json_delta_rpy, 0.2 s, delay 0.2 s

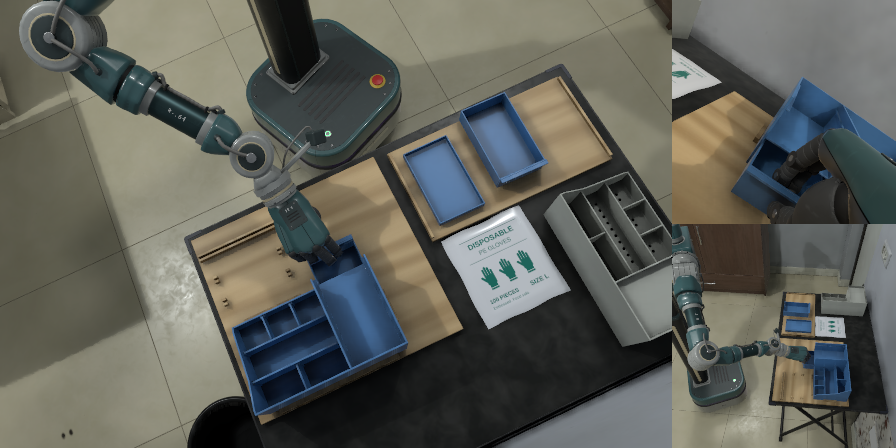R 506 -430 39, 36 -1 -93, 88 -32 34, 0, tips 15 38 124, 24 54 125, 8 52 125, -10 43 56, -22 42 51. Base. Camera 750 -540 1004, -27 15 -95, 74 67 -10

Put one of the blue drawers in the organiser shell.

{"arm": {"position": {"x": -0.2, "y": -0.6, "z": 0.8}, "thumb": {"thumb_x": 0.1, "thumb_y": -13.7, "thumb_z": 5.2}, "index": {"index_x": 1.4, "index_y": 5.7, "index_z": 2.5}, "middle": {"middle_x": 1.9, "middle_y": 7.9, "middle_z": 4.0}}}
